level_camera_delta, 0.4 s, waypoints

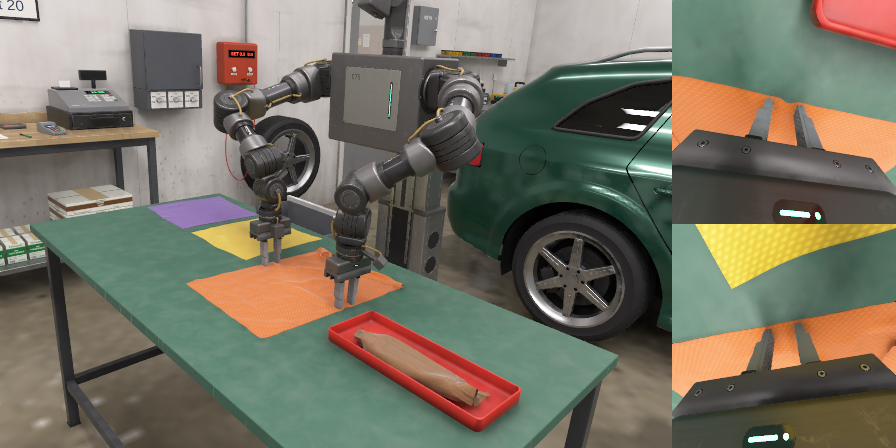R -157 575 1394, 3 100 -4, 75 0 66, 30. L 50 575 1154, -4 100 4, -75 0 -66, 30. Base. Camera 1389, 2 31 95, 100 -5 0

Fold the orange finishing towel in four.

R502502502500500500491 L503502502500500500490 B500500500
